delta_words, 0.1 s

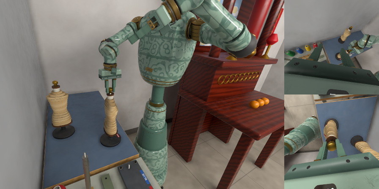R -150 327 739, 0 100 0, -81 0 -59, 27. L -23 32 502, -76 64 5, 7 -1 100, 58. Base. Camera 1485, 3 42 91, 100 -8 0

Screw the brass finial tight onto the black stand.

R left 2 down 1 away 2 cw 27 close 27 L away 1 tipaway 0 B500500500
